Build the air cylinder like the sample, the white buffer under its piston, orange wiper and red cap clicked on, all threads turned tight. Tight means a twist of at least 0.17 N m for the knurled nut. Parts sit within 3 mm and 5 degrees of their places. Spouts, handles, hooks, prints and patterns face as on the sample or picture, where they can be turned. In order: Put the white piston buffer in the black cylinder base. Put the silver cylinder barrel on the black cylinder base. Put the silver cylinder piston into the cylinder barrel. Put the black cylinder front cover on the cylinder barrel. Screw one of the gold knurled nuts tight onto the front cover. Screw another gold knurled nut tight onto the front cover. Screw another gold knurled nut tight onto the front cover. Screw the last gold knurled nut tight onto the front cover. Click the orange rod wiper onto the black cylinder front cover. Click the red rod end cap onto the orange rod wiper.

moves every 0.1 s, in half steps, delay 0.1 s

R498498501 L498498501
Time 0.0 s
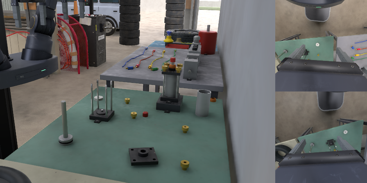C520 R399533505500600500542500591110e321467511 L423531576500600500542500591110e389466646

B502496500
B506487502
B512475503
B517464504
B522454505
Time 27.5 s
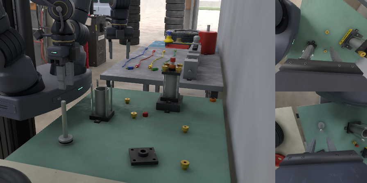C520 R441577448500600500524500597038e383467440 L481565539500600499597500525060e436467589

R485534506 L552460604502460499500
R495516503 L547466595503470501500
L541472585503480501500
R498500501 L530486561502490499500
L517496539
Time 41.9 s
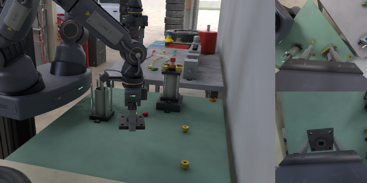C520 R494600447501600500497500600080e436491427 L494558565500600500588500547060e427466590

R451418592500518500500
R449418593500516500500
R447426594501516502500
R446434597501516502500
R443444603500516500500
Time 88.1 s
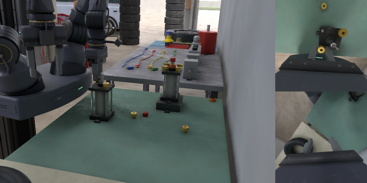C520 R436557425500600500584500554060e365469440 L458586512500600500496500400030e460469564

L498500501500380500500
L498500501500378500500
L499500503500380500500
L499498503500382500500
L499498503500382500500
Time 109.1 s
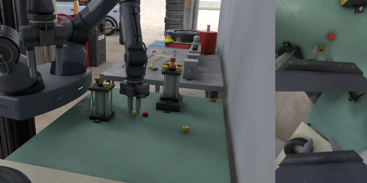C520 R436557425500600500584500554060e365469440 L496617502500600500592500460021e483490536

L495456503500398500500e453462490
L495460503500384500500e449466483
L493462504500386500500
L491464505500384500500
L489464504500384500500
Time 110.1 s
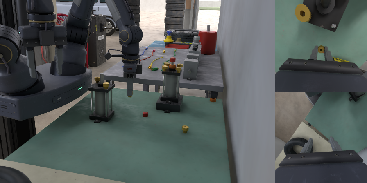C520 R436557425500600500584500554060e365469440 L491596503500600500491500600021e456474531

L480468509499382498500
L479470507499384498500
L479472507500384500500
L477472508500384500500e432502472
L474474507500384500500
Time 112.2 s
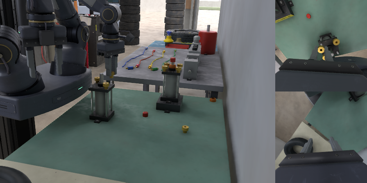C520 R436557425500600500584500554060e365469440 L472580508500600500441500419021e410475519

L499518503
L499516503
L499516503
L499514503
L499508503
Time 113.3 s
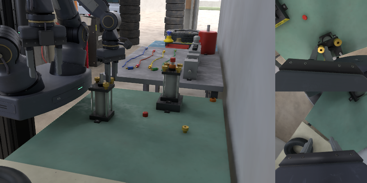C520 R436557425500600500584500554060e365469440 L472585508500600500425500434021e415475518

L499502503500618500500
L499502503500620500500
L499502503500622500500
L499502503500622500500
L499502503500620500500
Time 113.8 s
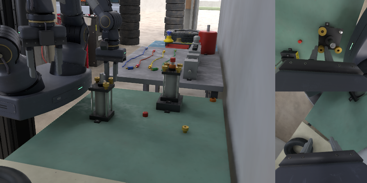C520 R436557425500600500584500554060e365469440 L472586508500600500407500537021e426467531

L499502503500622500500
L499502503500622500500
L499502503500622500500
L499502503500622500500
L499502503500620500500
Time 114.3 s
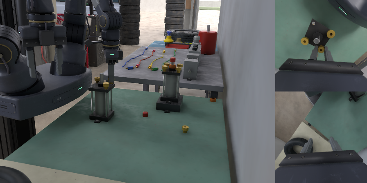C520 R436557425500600500584500554060e365469440 L472586508500600500493500600021e438465542

L499502503500622500500
L499502503502620499500e530504520
L499502503502622499500
L499502503500620500500
L499502503500620500500
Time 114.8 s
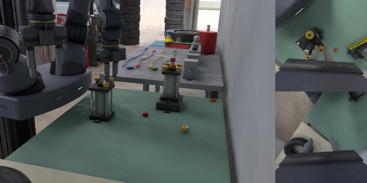C520 R436557425500600500584500554060e365469440 L472586508500600500592500539021e449466551

L501502502500620500500
L501502502500620500500
L501502502500624500500e523506512
L501502502500622500500
L501502502499618498500
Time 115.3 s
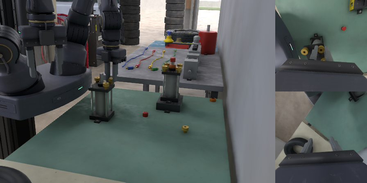C520 R436557425500600500584500554060e365469440 L472586508500600500575500434021e456467556

L501502502499620498500
L501502502500620500500
L501502502499622498500
L500502500499622498500
L500502500500620500500
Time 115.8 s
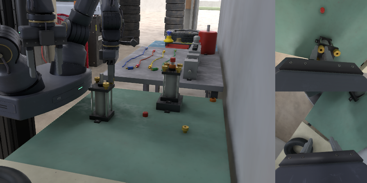C520 R436557425500600500584500554060e365469440 L472586508500600500484500401021e461469560

L500502500500616500500
L498502501499602498500
L498502501499562498500
L498502501500522500500
hold
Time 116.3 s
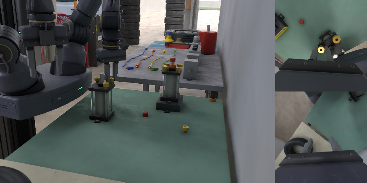C520 R436557425500600500584500554060e365469440 L472586508500600500417500445021e467472564

hold
L500502500500500500510
L500502500500500500508
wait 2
L499502503500492500500
L497500504500458500500
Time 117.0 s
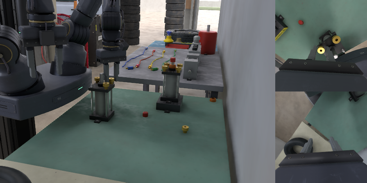C520 R436557425500600500584500554060e365469440 L472586508500600500417500445029e467473563

L497498504500422500500e479488487
L499498503500396500500
L499498498499384498500
L498498501500380500500
L497498504500382500500
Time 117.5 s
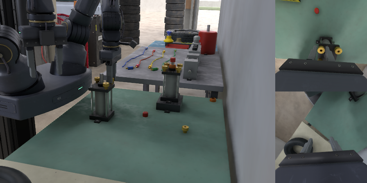C520 R436557425500600500584500554060e365469440 L472586508500600500486500401029e462470560

L499498503500380500500
L498498501500378500500
L498498501500380500500
L498498501500380500500e469490478
L499498503500378500500
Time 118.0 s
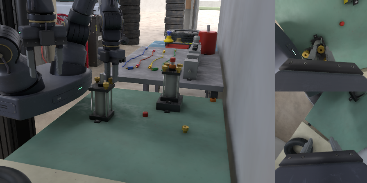C520 R436557425500600500584500554060e365469440 L472586508500600500583500444029e457468556

L498498501500382500500
L498500501500380500500
L499500503500378500500
L499498503500380500500
L498498501500384500500
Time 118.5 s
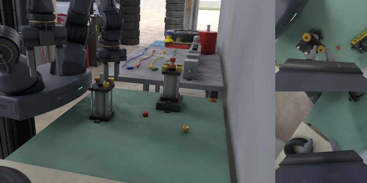C520 R436557425500600500584500554060e365469440 L472586508500600500580500561029e447465550

L498498501500382500500
L499498503500380500500
L499498503500378500500e461500467
L498500501500380500500
L498500501500380500500
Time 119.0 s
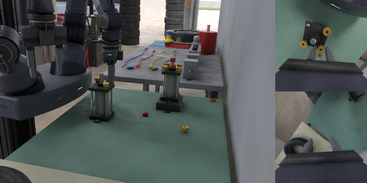C520 R436557425500600500584500554060e365469440 L472586508500600500491500600029e440465543

L499498503500384500500
L499498503499388498500
L498498501499402498471
L498500501500444500500
L499500503500480500500
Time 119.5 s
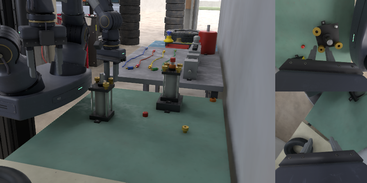C520 R436557425500600500584500554060e365469440 L472585508500600500412500548029e430466534

hold
L501500502500508500500
L501500502500542500500
L499500503500580500500
L499500503500604500500
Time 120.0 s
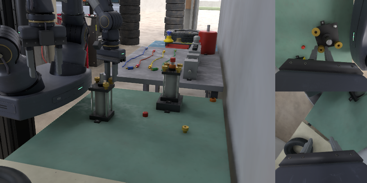C520 R436557425500600500584500554060e365469440 L472586508500600500428500570023e432466536

L499500503500614500500
L499500503500620500500
L499500503500620500500
L499500503500618500500
L499500503500620500500e532502524
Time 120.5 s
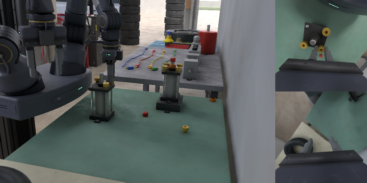C520 R436557425500600500584500554060e365469440 L472586508500600500519500598023e441465544

L499500503500620500500
L499500503500620500500
L499500503500620500500
L499500503500618500500
L499500503500620500500
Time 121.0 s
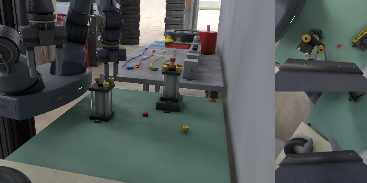C520 R436557425500600500584500554060e365469440 L472586508500600500597500526023e449466551

L499500503500620500500
L499500503502620499500
L499500503500618500500e519506513
L499500503500620500500
L499500503500620500500
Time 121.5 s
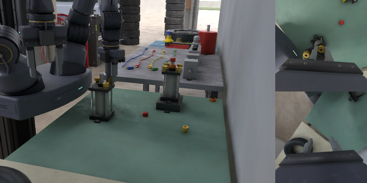C520 R436557425500600500584500554060e365469440 L472586508500600500565500424023e456467557

L499500503500620500500
L499500503499618498500
L499500503499618498500
L499500503500620500500
L499500503500612500500
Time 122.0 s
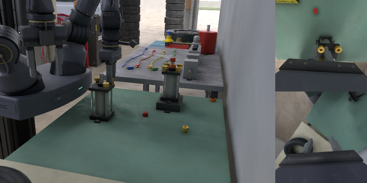C520 R436557425500600500584500554060e365469440 L472586508500600500459500409023e463470561

L499500503500596500500
L499500503500558500500
hold
L499500503500502500500
hold
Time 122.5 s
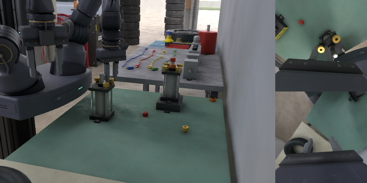C520 R436557425500600500584500554060e365469440 L472586508500600500416500446023e467472564

L499500503500498500510
L499500503500498500507
hold
hold
L498500501500494500500
L498498501500462500500
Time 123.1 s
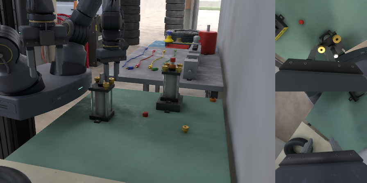C520 R436557425500600500584500554060e365469440 L472586509500600500417500444030e467472564

L498498501500426500500e480488488
L498498501500400500500
L498498501499388498500
L498498501499382498500
L497500502500382500500
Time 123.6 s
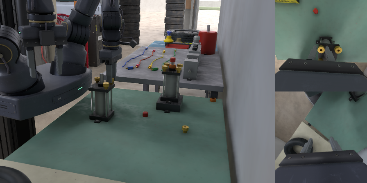C520 R436557425500600500584500554060e365469440 L472586508500600500493500400030e461469560

L498500501500382500500
L499498503500380500500
L499498503500380500500
L498498501500380500500e472490479
L498500501500380500500
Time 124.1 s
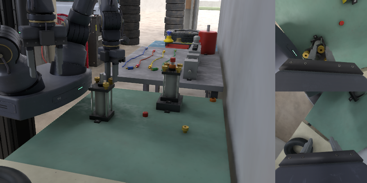C520 R436557425500600500584500554060e365469440 L472586508500600500581500442030e457468557

L498500501500382500500
L499498503500382500500
L499498503500378500500
L498498501500380500500
L498498501500382500500
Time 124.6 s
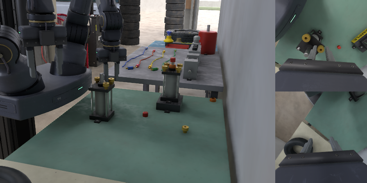C520 R436557425500600500584500554060e365469440 L472586508500600500582500558030e448465550

L498500501499382498500e464496472
L499500503499378498500
L499498503500378500500
L499498503500382500500
L498498501500396500500
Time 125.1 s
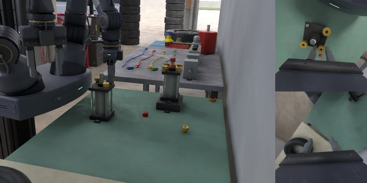C520 R436557425500600500584500554060e365470440 L472586508500600500494500600030e441465544

L497500502500414500470
L499500503497446499500
hold
L499498503500498500500
L498498501500508500500
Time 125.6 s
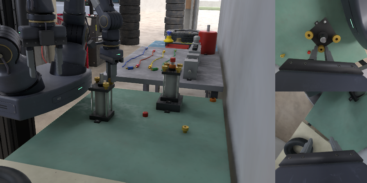C520 R436557425500600500584500554060e365470440 L472586508500600500445500583023e435465539

L498498501500538500500
L498498501500572500500
L499500503500600500500
L499500503500616500500e533498525
L499500503500620500500
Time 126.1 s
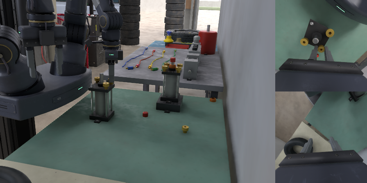C520 R436557425500600500584500554060e365470440 L472586508500600500500500600023e440465543

L499500503500620500500
L497500504502620499500
L497500504502618499500
L497500504500618500500
L499500503500620500500
